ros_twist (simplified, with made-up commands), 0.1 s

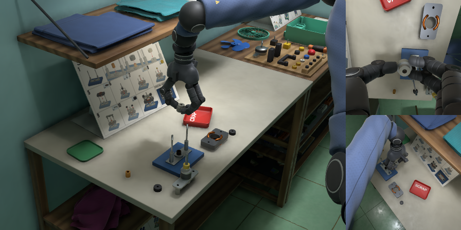R 485 -693 152, 1 1 -100, -79 61 0, 19, tips 0 -22 158, 15 19 160, -15 20 160. Base. Camera 592 629 904, -5 -86 -50, -100 4 3

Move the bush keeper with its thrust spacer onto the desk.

twist: {linear: {x: -0.010, y: -0.138, z: -0.194}, angular: {x: 0.00, y: 0.00, z: 0.00}}
gripper: {position: 0.005}
thumb: {thumb_x: 0.000, thumb_y: 0.000, thumb_z: 0.000}
index: {index_x: 0.000, index_y: 0.000, index_z: 0.000}
middle: {middle_x: 0.000, middle_y: 0.000, middle_z: 0.000}
cmd_vel: {linear: {x: 0.000, y: 0.000}, angular: {z: 0.00}}
